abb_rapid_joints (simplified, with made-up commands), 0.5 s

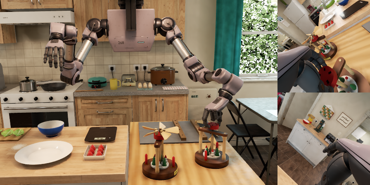R joints 26 24 125 29 -95 8, 549 -320 1351, 25 4 -97, 95 16 26, 96, tips 15 -12 123, 26 105 124, 5 106 125, -16 106 122, -40 102 103. L joints 23 28 74 62 -88 -77, 522 385 1053, 6 1 -100, -32 95 -1, 47, tips 15 -12 124, 23 -74 125, 5 -73 125, -12 -42 56, -28 -39 51. Torso joints 787. Base. Camera 1737 12 1485, -98 1 -21, 2 100 -2
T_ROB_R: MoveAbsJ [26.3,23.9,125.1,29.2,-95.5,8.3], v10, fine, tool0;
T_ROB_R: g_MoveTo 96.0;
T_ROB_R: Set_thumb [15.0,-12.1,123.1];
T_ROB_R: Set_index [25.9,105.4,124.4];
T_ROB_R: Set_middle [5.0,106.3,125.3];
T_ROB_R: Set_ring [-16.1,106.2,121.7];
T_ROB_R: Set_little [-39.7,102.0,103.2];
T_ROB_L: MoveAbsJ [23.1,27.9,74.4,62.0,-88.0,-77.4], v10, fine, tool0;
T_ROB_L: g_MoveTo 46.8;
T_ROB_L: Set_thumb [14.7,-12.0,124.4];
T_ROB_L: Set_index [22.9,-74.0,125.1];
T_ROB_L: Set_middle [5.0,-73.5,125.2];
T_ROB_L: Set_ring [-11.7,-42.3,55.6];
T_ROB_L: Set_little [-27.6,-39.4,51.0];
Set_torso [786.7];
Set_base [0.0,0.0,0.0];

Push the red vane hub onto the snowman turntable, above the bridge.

T_ROB_L: MoveAbsJ [23.0,27.3,73.0,61.5,-87.1,-78.6], v20, fine, tool0;
T_ROB_L: g_MoveTo 32.0;
T_ROB_L: Set_thumb [16.5,-33.0,121.4];
T_ROB_L: Set_index [21.9,-65.0,123.2];
T_ROB_L: Set_middle [5.0,-62.2,122.2];
T_ROB_L: Set_ring [-11.6,-42.3,55.5];
T_ROB_L: Set_little [-27.4,-39.5,50.9];
Set_base [0.1,-0.1,0.0];
